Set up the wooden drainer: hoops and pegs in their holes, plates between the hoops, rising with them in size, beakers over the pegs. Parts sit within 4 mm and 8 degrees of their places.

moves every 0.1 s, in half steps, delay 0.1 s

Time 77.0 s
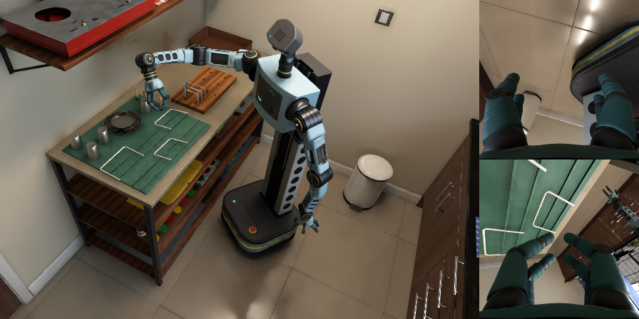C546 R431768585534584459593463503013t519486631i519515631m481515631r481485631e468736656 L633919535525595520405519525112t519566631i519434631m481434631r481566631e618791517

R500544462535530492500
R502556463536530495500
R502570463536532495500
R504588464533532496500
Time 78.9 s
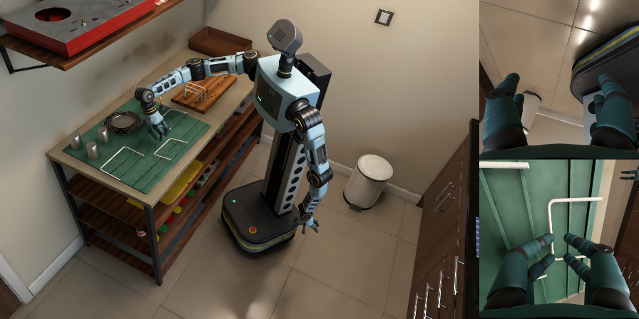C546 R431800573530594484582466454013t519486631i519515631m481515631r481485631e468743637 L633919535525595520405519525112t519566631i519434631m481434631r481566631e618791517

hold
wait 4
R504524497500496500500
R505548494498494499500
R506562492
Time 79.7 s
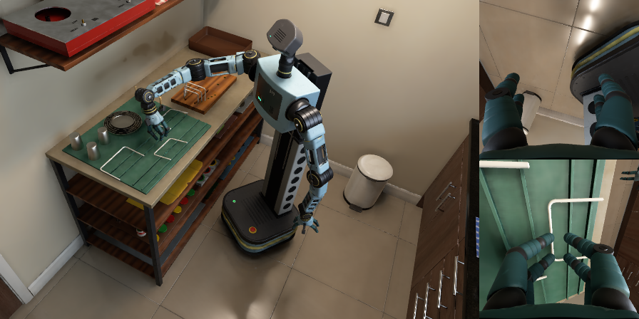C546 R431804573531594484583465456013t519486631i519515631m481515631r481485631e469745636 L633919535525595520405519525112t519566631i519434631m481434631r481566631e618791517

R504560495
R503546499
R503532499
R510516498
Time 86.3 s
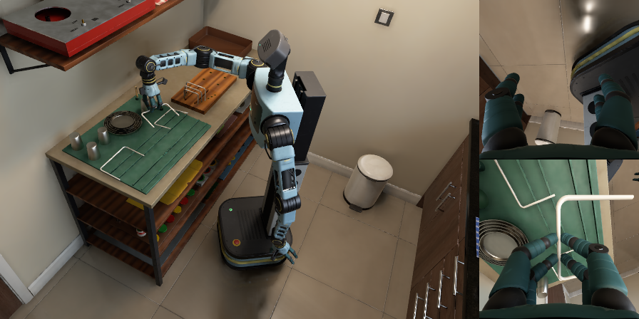C546 R421770591509599489564486425000t519492630i519509631m481508631r481492630e477729643 L591919484530595509422519559112t519566631i519434631m481434631r481566631e571791474

B518521461
B511513475
B505505489
hold
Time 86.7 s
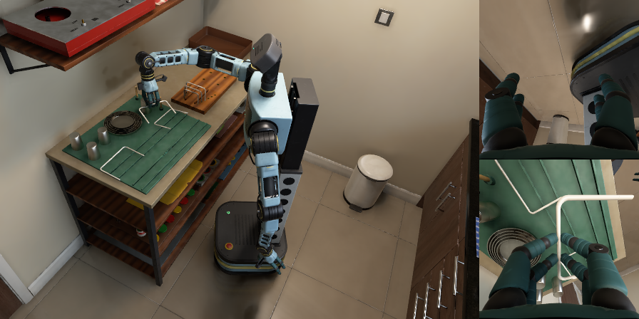C546 R419770596508599489558486420000t519492630i519509631m481508631r481492630e479729644 L580919475531595507427519565112t519566631i519434631m481434631r481566631e559791467

hold
hold
hold
L500502500
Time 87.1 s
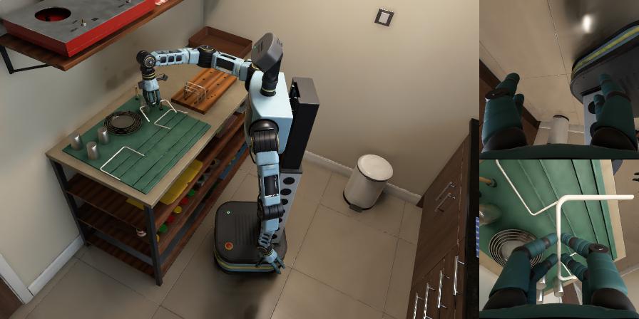C546 R419770596508599489558486420000t519492630i519509631m481508631r481492630e479729644 L580919476531595507427519565112t519566631i519434631m481434631r481566631e559791467

R502508500e500510500 L502510500e500510500
R504522502e500524500 L502524502e500524500
R504536502e500538500 L502538502e500538498
R502540502e500542498 L500540500e500540498
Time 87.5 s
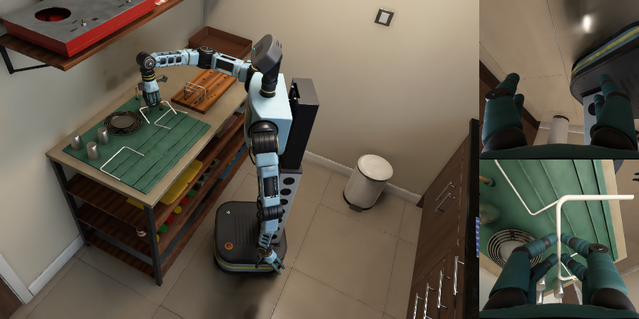C546 R420773597508599489558486420000t519492630i519509631m481508631r481492630e479732644 L580922476531595507427519565112t519566631i519434631m481434631r481566631e559794467

R502530500e500532498 L500530500e500530498
R502514500
hold
hold
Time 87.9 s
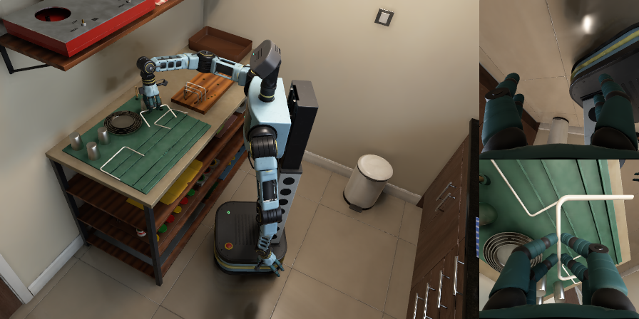C546 R419777596508599489558486420000t519492630i519509631m481508631r481492630e479736644 L580926476531595507427519565112t519566631i519434631m481434631r481566631e559798467

R504498504
R508496514498492504500
R514492526496482506500
R525486544494470510500
R531482553492460514500
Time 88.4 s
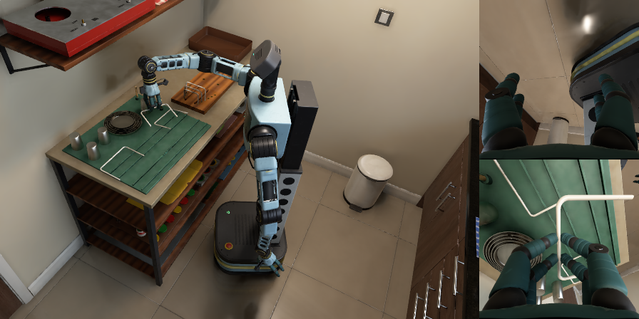C546 R421776600506599488565487425000t519492630i519509631m481508631r481492630e481736648 L580926476531595507427519565112t519566631i519434631m481434631r481566631e559798467

R535480561492456516500
R535480563492454516500t500510496m500483491r500516492
R535478563492454516500
R535480563492454516500
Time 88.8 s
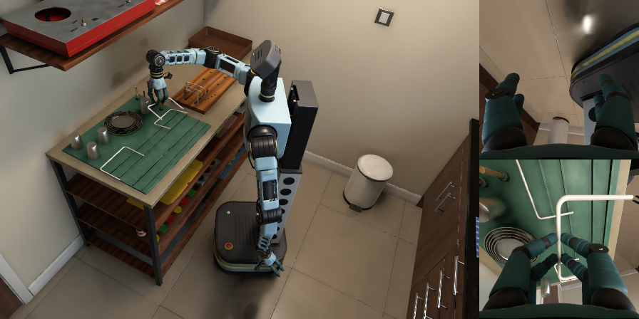C546 R427773610500599484583491445000t519492631i519509631m481508631r481492630e489736660 L580926476531595507427519565112t519566631i519434631m481434631r481566631e559798467

R535480563492454514500
R535480563492454514500
R535480563492454516500
R535478563492454516500
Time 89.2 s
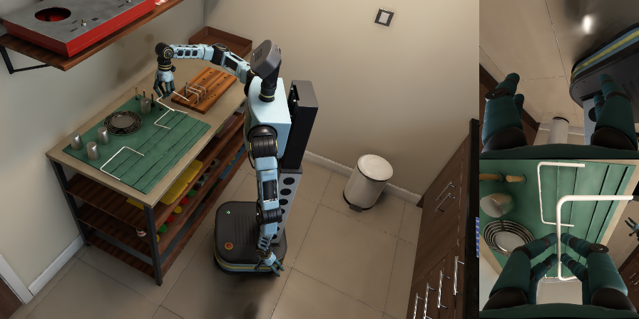C546 R431770619496598479594497465000t519492631i519509631m481508631r481492630e498737669 L580926476531595507427519565112t519566631i519434631m481434631r481566631e559798467

R535478563492456516500
R535480563492456516500
R535480563492454516500
R535480561492454516500
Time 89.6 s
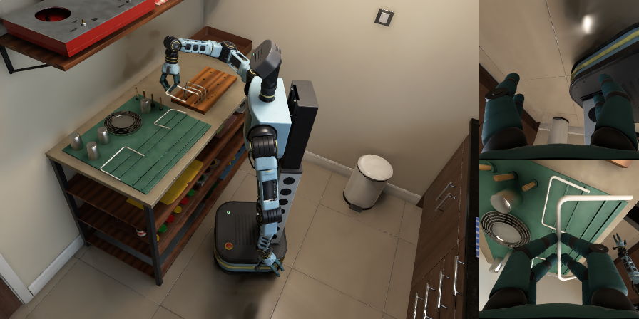C546 R437767629492596473599505490000t519492631i519509631m481508631r481492630e509737676 L580926476531595507427519565112t519566631i519434631m481434631r481566631e559798467

R535480561494454516500
R535480561494454516500
R535480563492454516500
R535478563492454516500
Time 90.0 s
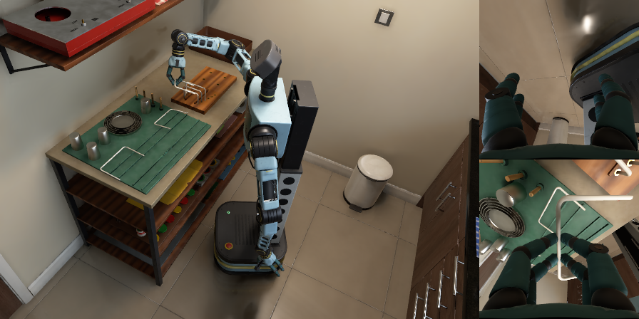C546 R443764639491594468597515517000t519492631i519509631m481508631r481492630e518736680 L580926476531595507427519565112t519566631i519434631m481434631r481566631e559798467

R535480563492456516500
R535484561490458518500
R535494559486464524500
R533504557482472528500
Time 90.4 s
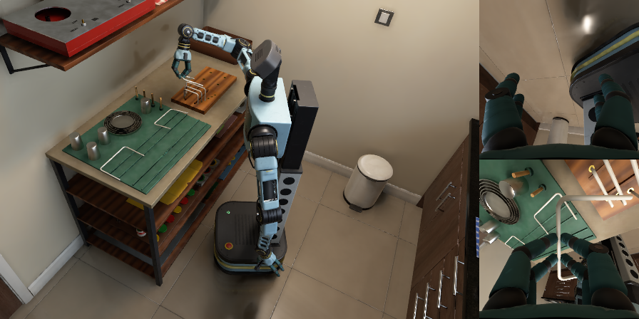C546 R448761650491591460588526539000t519492631i519509631m481508631r481492630e526736682 L580926476531595507427519565112t519566631i519434631m481434631r481566631e559798467

R533512555479480534500
R533518555475486536500
R533520555473488538500
R533522555473490538500e578496501
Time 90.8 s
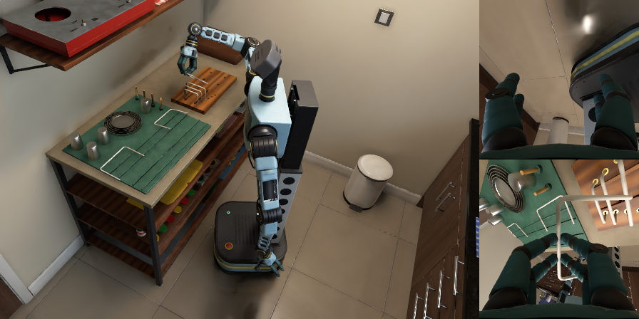C546 R453763659479582447576547544000t519492631i519509631m481508631r481492630e541734684 L580926476531595507427519565112t519566631i519434631m481434631r481566631e559798467

R531524555473490538500
R531524553473488538500
R531524553473488538500
R529524554473488538500
